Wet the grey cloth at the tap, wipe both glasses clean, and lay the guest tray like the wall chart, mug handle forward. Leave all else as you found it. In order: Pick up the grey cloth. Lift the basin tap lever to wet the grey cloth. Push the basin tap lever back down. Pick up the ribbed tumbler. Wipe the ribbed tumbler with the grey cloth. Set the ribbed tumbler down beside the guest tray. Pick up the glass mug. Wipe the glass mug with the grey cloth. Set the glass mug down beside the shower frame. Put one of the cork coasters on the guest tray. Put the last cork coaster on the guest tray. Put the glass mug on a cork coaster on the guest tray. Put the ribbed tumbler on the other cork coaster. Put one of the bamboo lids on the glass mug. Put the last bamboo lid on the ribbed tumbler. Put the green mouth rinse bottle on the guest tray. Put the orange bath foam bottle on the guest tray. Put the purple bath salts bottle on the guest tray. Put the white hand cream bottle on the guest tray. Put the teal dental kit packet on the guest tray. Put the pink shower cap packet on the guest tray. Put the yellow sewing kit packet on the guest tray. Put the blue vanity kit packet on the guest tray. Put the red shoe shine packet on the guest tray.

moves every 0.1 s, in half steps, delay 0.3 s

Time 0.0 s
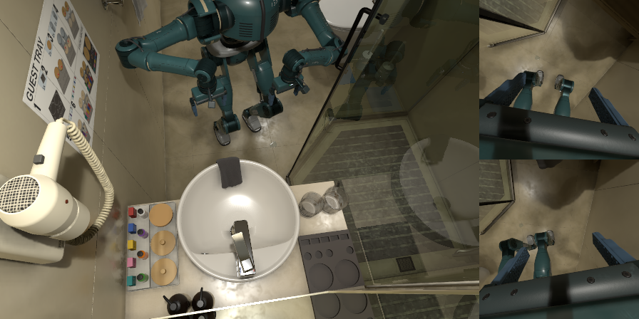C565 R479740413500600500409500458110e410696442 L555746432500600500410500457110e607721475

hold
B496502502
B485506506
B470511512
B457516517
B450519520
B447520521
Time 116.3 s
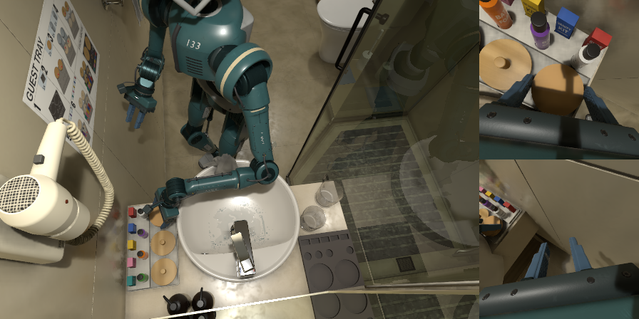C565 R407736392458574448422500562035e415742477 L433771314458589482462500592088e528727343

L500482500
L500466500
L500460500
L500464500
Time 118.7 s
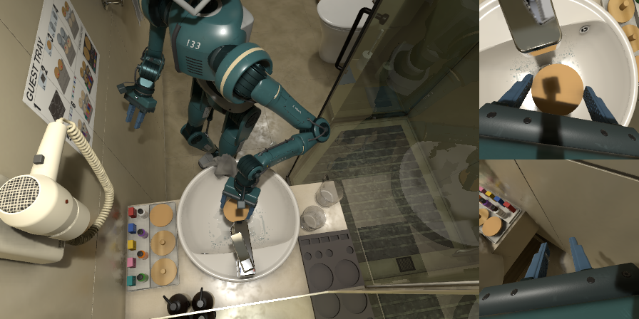C565 R407736392458575448422500562035e415742478 L508746310484591462407499537087e573714375

L628502444498460499500
L628502442498460499500
L626502440498462499500e505492486
L626502440498462499500e505488476
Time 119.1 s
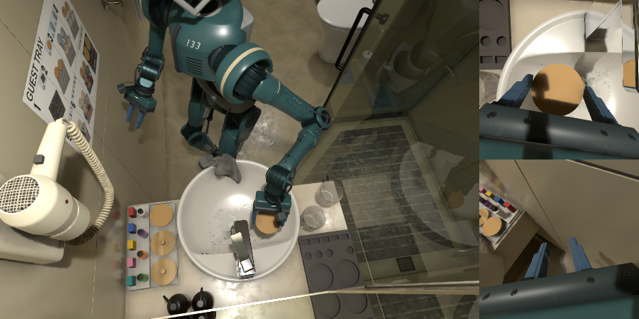C565 R407736392458574448422500562035e415742477 L535746300497591458400500508087e575714385

L625502439497462497500
L625502439496462499500
L625502439497460500500
L625506439498460499500
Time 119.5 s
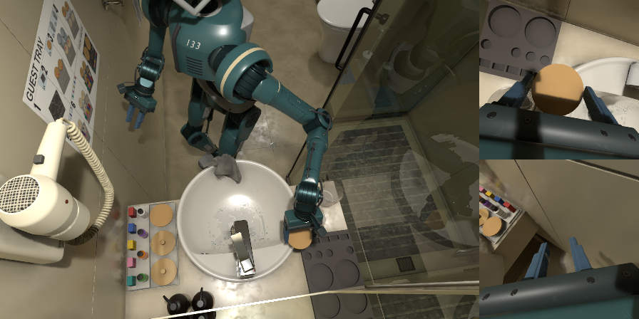C565 R407736392458574448422500562035e415742477 L562746287509591458402500480087e575713382

L619522439497462497500
L611544443497466497500
L590574448498472499500e477484429
L567598457498478499500e468490430
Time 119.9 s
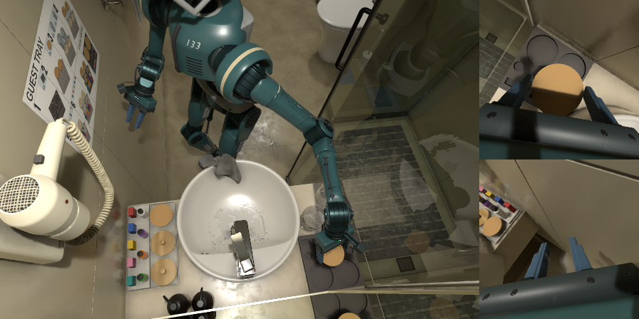C565 R407736392458574448422500562035e415742477 L588747273520590461411500454087e574710371

L543592472498484496500
L524572484500490497500
L511542494498496499500
L504518498
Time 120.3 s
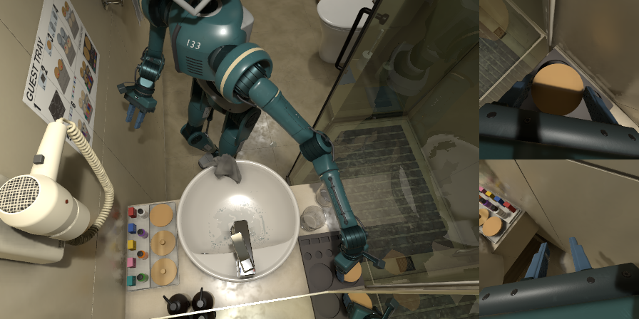C565 R407736392458575448422500562035e415742477 L605764263528589465422500437087e569707356

hold
hold
L499502502
L495506503
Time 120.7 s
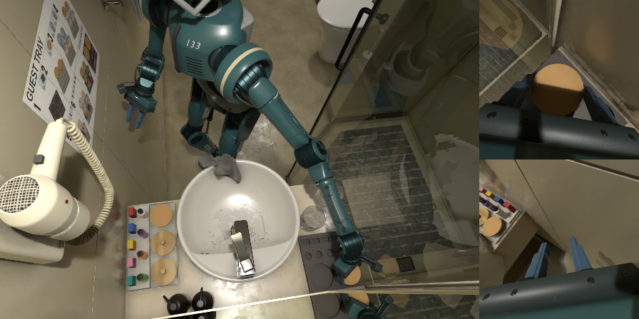C565 R407736392458574448422500562035e415742477 L608771262530589465424500435087e564708350

L499508502
L503506497
L504504495
L504504495
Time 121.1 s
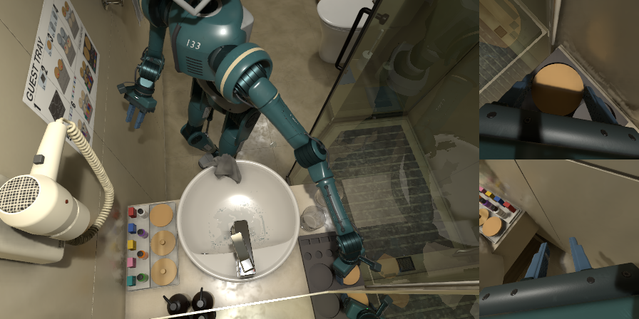C565 R407736392458574448422500562035e415742477 L607772262530589465424500435087e564708350

L503504497
L503504497
L501504498
L500504500500500500510
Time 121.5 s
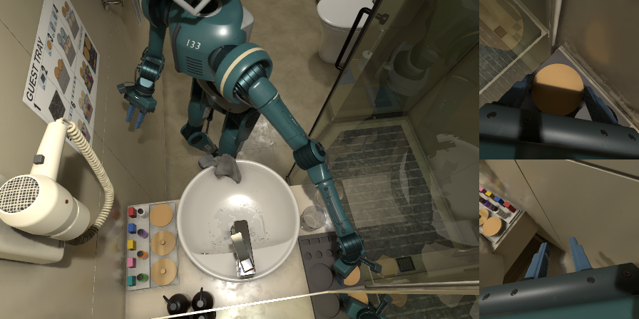C565 R407736392458574448422500562035e415742477 L608773261530589465424500435087e563708348

L499504502500500500508
hold
hold
hold
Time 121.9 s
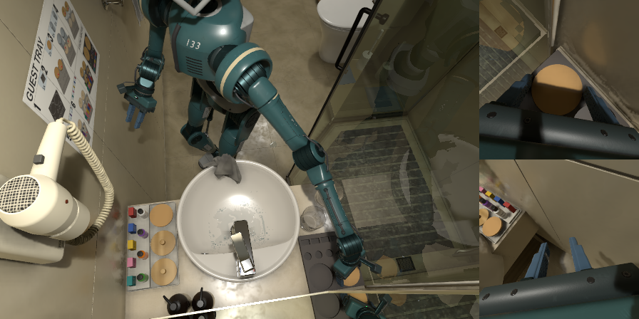C565 R407736392458574448422500562035e415742477 L608773261530589465424500435094e563707347

hold
L495472506
L486436509
L464408517499504502500
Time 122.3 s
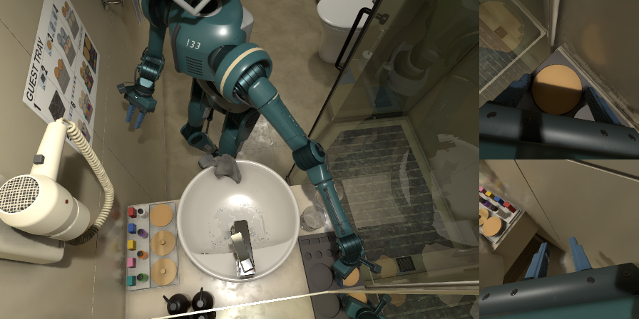C565 R407736392458575448422500562035e415742477 L608773261530589465424500435095e563707348

L442402527500508500500
L418424542500520500500
L396452555500532500507
L385478565500542500500e517522581
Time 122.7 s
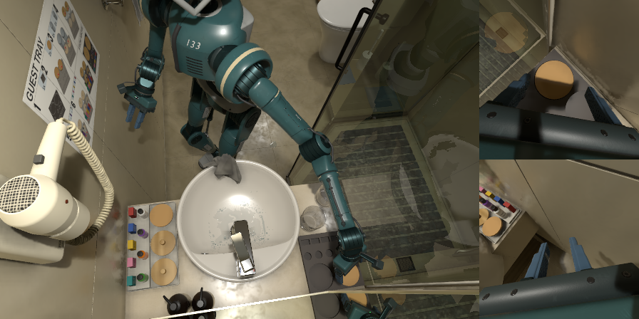C565 R407736392458575448422500562035e415742477 L602759264529589464423500437095e568707355

L380494568500548500500e512518577
L379502569502550501500e506516572
L379504569502550501500e504512562
L377504568500550500500e504506556
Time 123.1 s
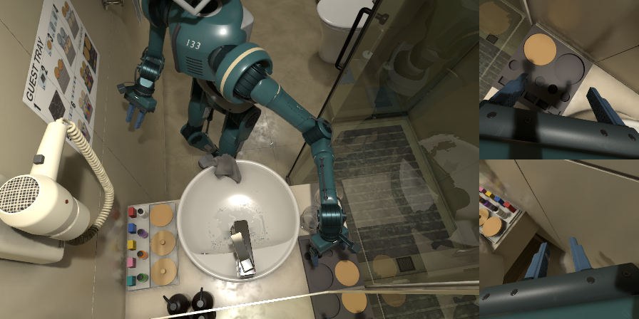C565 R407736392458574448422500562035e415742477 L580750276520589458409500458102e574711371

L377504568499550502500e503504548
L376502569500550503500e503500540
L376502569502548501500e502498528
L374502565502548501500e502498513
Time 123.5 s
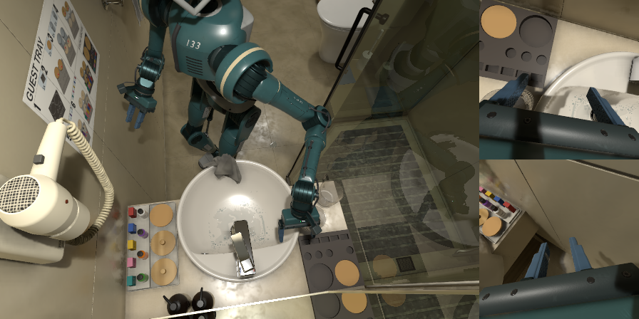C565 R407736392458575448422500562035e415742478 L554750291504589454400501493102e575714385

L371504563502548501500e501500496
L368504554500548500500
L366502545500546500500
L363502535502542501500
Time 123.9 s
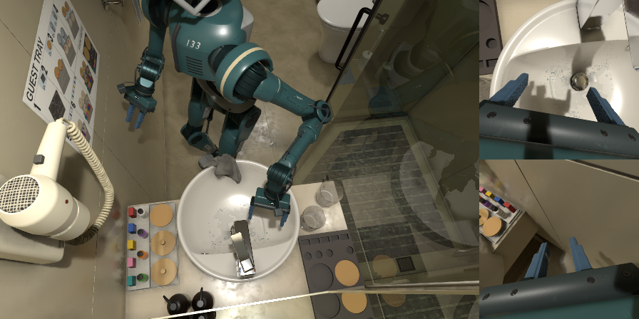C565 R407736392458575448422500562035e415742477 L528751305488589456404501528102e576714392

L363502526502540501500
L361500514503536500500
L363500502503532500500
L365498491501530498500
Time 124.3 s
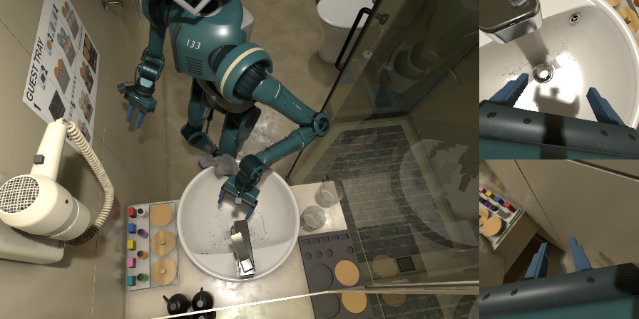C565 R407736392458574448422500562035e415742477 L499752315475589462418501557102e573715381

L368498484501528498500
L367500479503526500500e385526421
L365504481503526500500e374534443
L370518490503528500500
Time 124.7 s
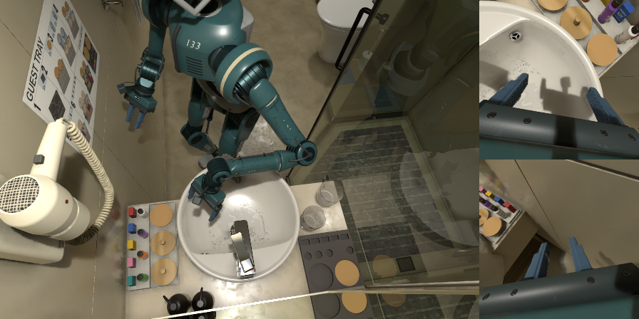C565 R407736392458574448422500562035e415742477 L470752315468590470433501574102e560718356

L382536501501530498500
L416550509501524498500
L454554510500514500500
L483538507
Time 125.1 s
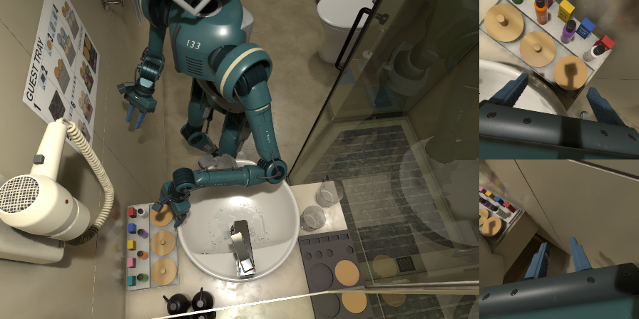C565 R407736392458575448422500562035e415742477 L443756312465591479449500586102e535724343

L496516502500502503500
hold
hold
hold
